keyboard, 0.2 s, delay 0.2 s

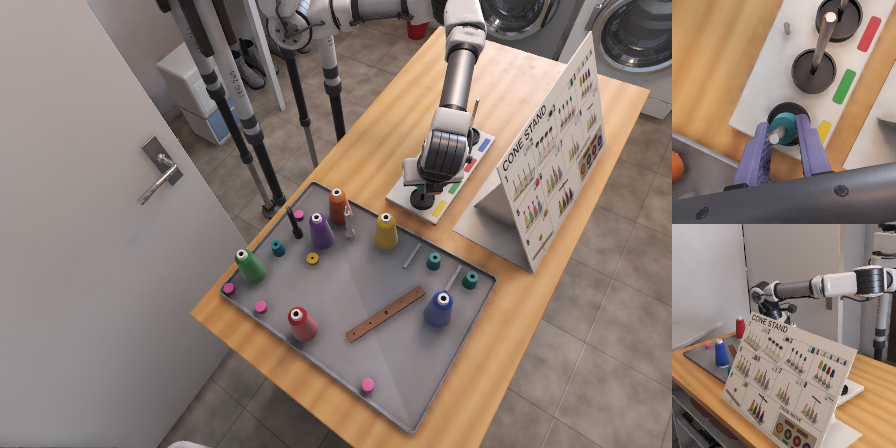R 122 720 515, 0 91 41, 100 0 0, 24. Base. Camera 820, -9 86 50, 99 11 0

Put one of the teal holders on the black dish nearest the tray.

> f11 x24
